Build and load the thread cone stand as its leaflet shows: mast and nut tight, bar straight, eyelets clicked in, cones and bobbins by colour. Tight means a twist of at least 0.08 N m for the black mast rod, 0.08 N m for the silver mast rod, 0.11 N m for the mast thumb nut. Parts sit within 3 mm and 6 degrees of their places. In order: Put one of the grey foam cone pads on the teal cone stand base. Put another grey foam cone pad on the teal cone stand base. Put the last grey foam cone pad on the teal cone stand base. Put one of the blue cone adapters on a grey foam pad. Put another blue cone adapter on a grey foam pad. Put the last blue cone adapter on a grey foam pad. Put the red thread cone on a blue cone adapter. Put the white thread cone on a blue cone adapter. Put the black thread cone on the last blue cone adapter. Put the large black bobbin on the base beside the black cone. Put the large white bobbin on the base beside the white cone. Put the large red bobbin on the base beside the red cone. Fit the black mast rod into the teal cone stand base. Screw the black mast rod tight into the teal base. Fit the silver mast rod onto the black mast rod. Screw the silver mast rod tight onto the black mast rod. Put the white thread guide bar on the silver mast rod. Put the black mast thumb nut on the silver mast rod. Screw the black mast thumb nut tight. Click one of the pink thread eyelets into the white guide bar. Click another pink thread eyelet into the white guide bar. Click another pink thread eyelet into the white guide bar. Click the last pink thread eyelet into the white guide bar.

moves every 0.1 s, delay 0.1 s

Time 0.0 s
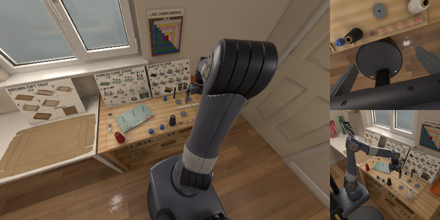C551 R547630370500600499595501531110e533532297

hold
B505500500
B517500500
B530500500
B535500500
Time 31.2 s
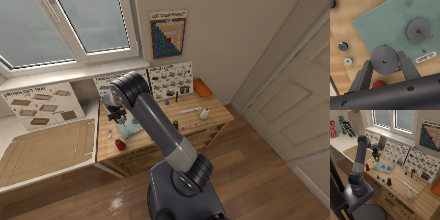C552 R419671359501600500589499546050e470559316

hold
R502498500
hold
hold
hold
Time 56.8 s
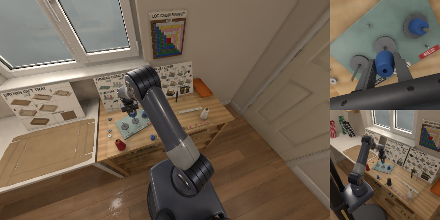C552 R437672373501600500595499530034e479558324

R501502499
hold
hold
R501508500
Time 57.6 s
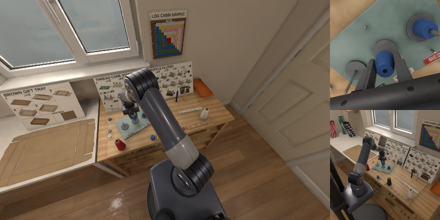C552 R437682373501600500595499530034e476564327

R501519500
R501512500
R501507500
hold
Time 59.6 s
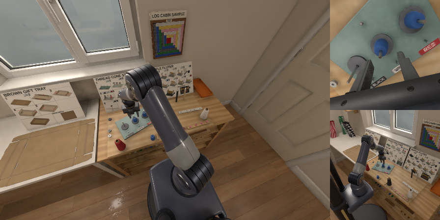C552 R441673369500600500599500516047e481555322

R536500466500537500500
R535501467500537500500
R535502467499536500500
R535502467499536500500
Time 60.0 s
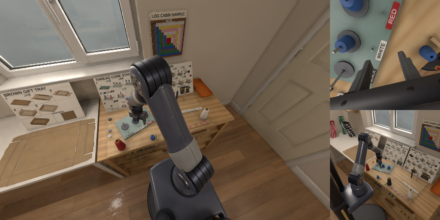C552 R456673355500600500592500462050e488546315

R534503467500536500500
R532510470500533500500
R527517475500528500500
R517520484500518500500
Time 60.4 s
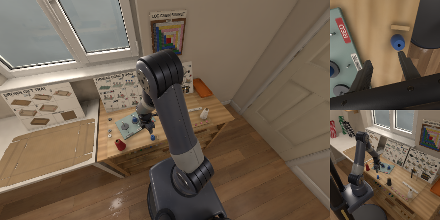C552 R470675341500600500560500420050e494541310

R507519493500507500500
R502511498499502500500
R501503500
hold
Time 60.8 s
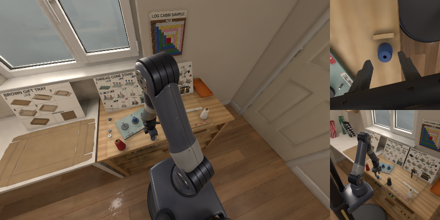C552 R475683336500600499546500411050e492544314

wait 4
R500500500
hold
hold
hold
R502507499501500500500
R502515499
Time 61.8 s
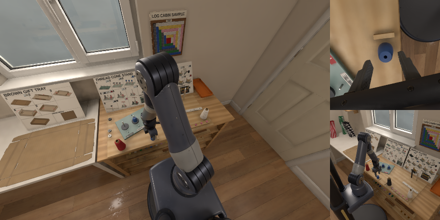C552 R475683336500600500546500411050e491545315

R502520499
R501521499
R501518499
R500511500
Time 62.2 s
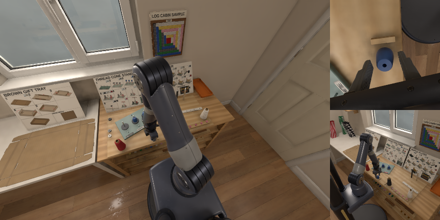C552 R475691336500600500546500411050e487550320

R501505500
hold
hold
hold
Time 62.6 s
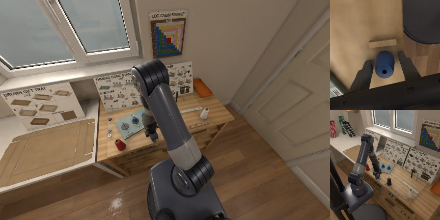C552 R475694336500600500546500411050e486552322

R501499499500499500476
hold
R500500500
hold
hold
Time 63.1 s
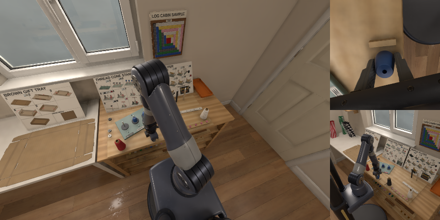C552 R475694336500600500547500412035e486552322

hold
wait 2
R500489500
R497478501
R485470506
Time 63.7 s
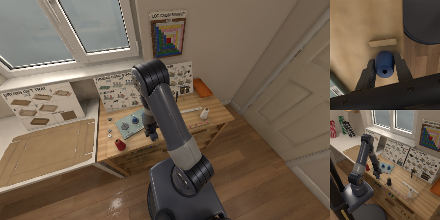C552 R475691336500600500547500412034e488549319

R471468512
R459473517
R452480519
R449484520
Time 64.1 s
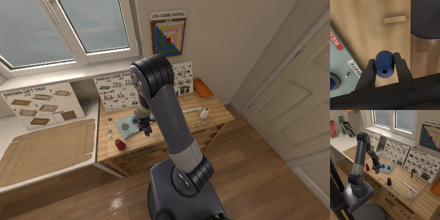C552 R463680341500600500547500412034e488545313

R449484521
R448484521
R450484520
R452484520
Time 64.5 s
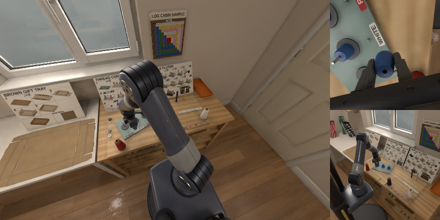C552 R438672351501600500547500412034e478551313

R454486519
R467495513
R481504508
R493504503
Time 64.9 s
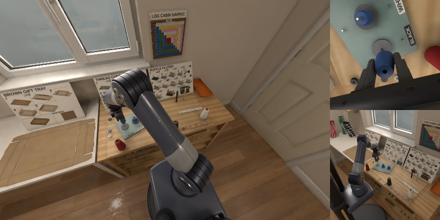C552 R421669359501600500547500412034e471558316

R499501500
hold
hold
R501499500
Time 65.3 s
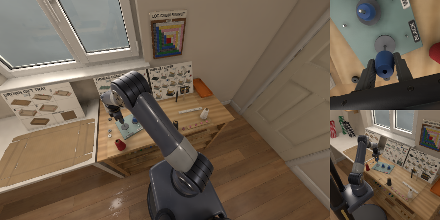C552 R419670359500600500547500412034e471559316

hold
R501500500
R501502500
R501504500
R502504500
R502503500
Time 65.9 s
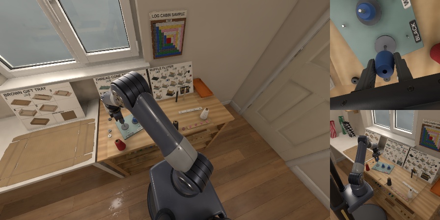C552 R420672359500600500547500412034e470560316

R501503500
R501504499
R501504499
R501503500
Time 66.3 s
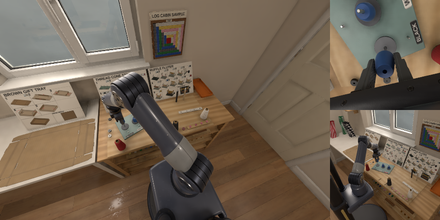C552 R420674359500600500547500412034e470560317

hold
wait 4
R502498499
hold
hold
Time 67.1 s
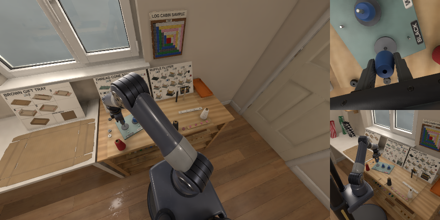C552 R420674359500600500547500412034e470561317

hold
R501507500
R501516500
R501522500
R501523499
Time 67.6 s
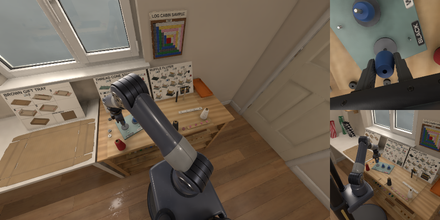C552 R420677359500600500547500412034e469563318

R501522499
R501519500
R501513500
R501507499
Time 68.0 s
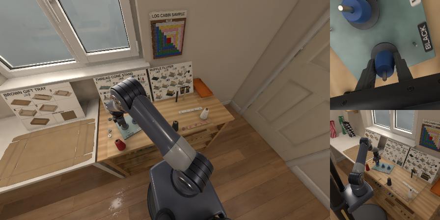C552 R420687359500600500547500412034e466568320

hold
hold
R501500500500500500513
hold
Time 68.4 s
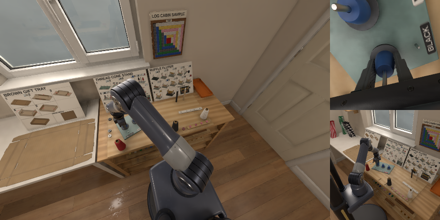C552 R420689359500600500547500412034e465569321

hold
R501499499
hold
hold
hold
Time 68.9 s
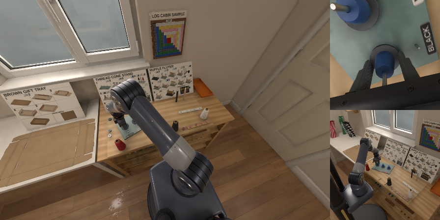C552 R420689359500600500547500412047e465569321

R501487500
R501474499
R501458497
R502449492500500500503
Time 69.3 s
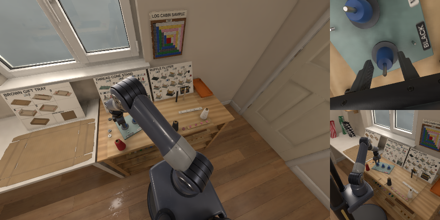C552 R420679359500600500547500412047e468563318

R503450478500498500500
R504460462500495500503
R504476450500493500500
R505489443500493500503
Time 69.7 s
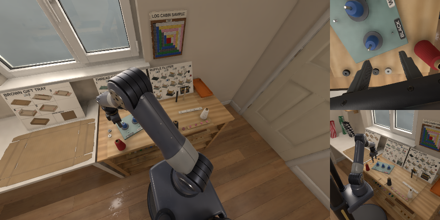C552 R420662344500600501552501415053e475549306

R505496441499493500500
R504498445499493500500
R504506461499495500500
R503512479500497500500
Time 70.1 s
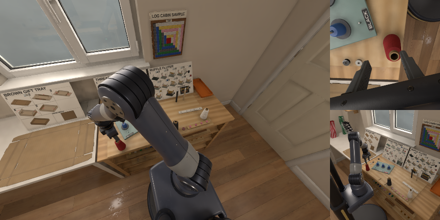C552 R422662322500600501560501420056e476543295

R501509492
hold
R501499500
hold
R501501500
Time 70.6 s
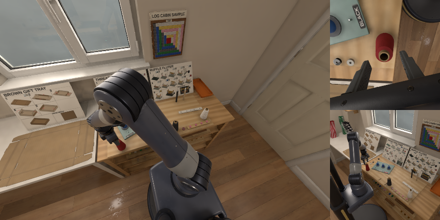C552 R422664320500600501561501421056e475544294

R501507501499500500500
R501515502
R501521501
R501523500
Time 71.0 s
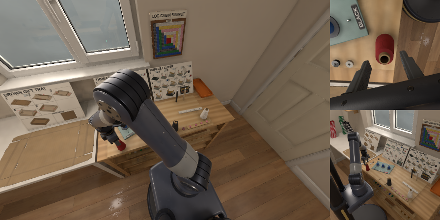C552 R422669320500600500561500421056e472547296

R501518500
R501511500
R501505500
hold
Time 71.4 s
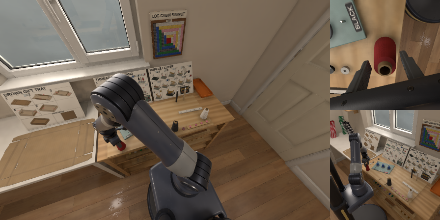C552 R422676320500600500561500421056e469550298

hold
hold
R501499500500500501475
hold
R501499500500500500500
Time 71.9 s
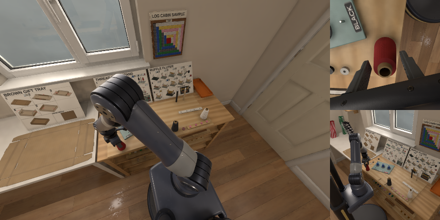C552 R422676320500600500561500421049e469550298

hold
hold
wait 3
R501490499
R501478500
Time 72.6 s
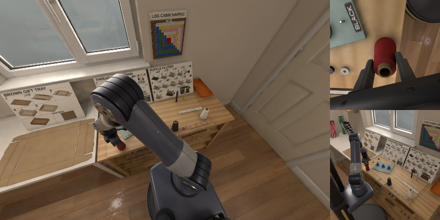C552 R422676320500600500561500421040e469550298

R504464504
R507455511
R512455521
R517462532
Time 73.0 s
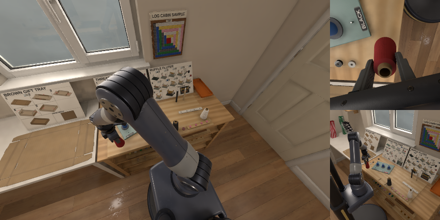C552 R424660324499600500561500421040e480541295

R522474541
R524485546
R525493549
R526497550
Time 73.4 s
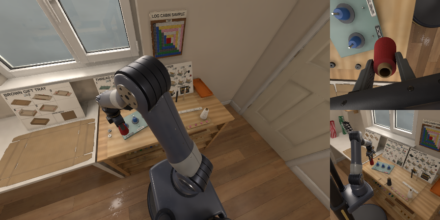C552 R433650342499600499561500421040e487540302

R526498549
R526498549
R527498550
R526498549501500499500
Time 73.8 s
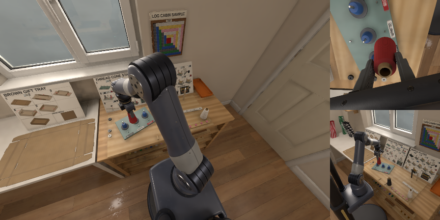C552 R444649364499600499561500421039e491543312

R525497546
R523498543
R516504531
R509509516
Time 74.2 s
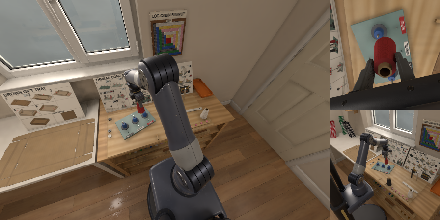C552 R454649383500600499561499421039e493548322

R504506505
R502502501
hold
hold
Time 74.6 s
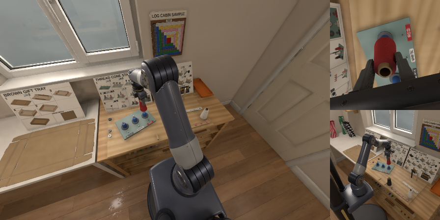C552 R456652386500600500561500421039e493550323

R499507499
R498516499
R499522499
R501524499
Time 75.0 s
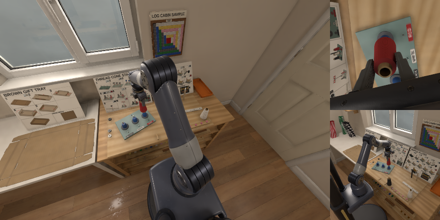C552 R455657386500600500561500421039e491552325

R501522499
R501517499
R501509499
hold
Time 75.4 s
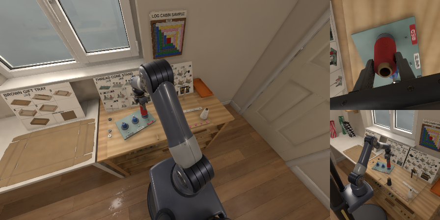C552 R455666386500600500561499421039e490555328

R501499499
hold
R501500499
R501505500
R501510500
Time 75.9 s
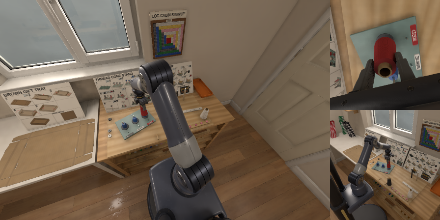C552 R455666386500600500561500421039e490555328

R501510500
R501506499
R501502499
R501500499
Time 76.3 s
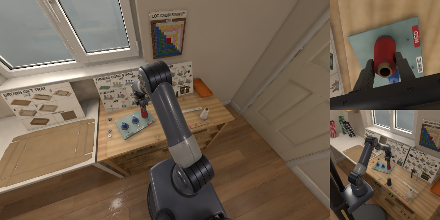C552 R455671386500600500561500421039e489557330

hold
hold
R501500499500500500514
hold
hold
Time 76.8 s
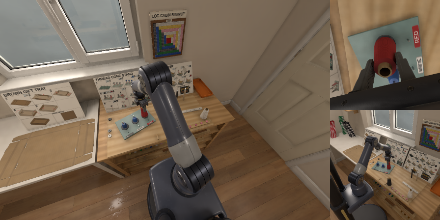C552 R455671386500600500561500421044e489558330

hold
hold
hold
R501488499
R503476499
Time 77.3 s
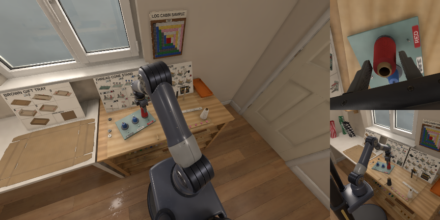C552 R455671386500600500561499421053e489558330

R514466499
R527464499
R542477499
R554492499
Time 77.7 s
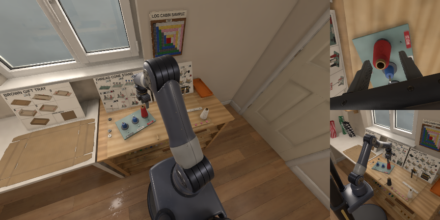C552 R463657386500600500561500421053e494550325

R559501499
R560502499
R560502499
R559502499
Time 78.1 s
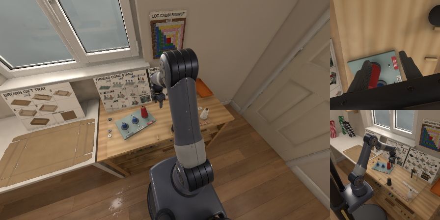C552 R488657385499600500561500421053e507544323

R559502499
R559502499501500499503
R559502499
R559502499
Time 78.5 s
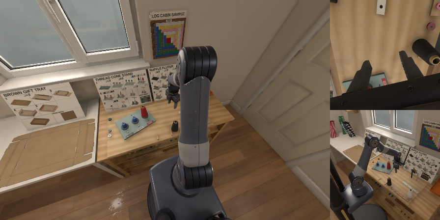C552 R517658385499600500561501421056e521542322

R559502499
R559502499
R559502499
R559502499
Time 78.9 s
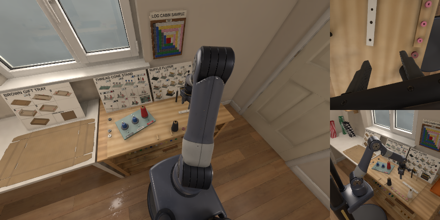C552 R539659385499600500561501421056e530542322

R559502499
R558502499
R557502499
R552503499
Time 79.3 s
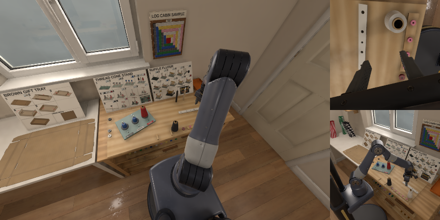C552 R565660384499600501561501421056e542545323

R536508499
R520513499
R507509500
hold
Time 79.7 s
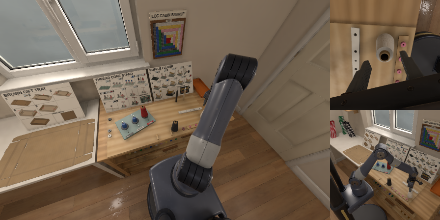C552 R579665384499600500561501421056e551550326

hold
hold
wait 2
R499500499
R498500499
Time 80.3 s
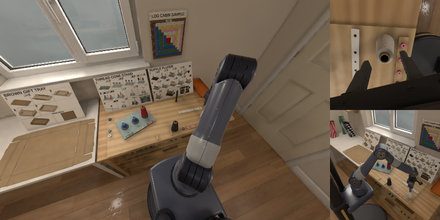C552 R579665384500600501561501421056e551550326

hold
hold
hold
R500507499499500500500
R499515499
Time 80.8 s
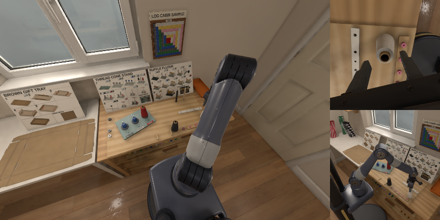C552 R578665384500600500561501421056e551550326

R499521500
R500522500
R500518499
R500511499
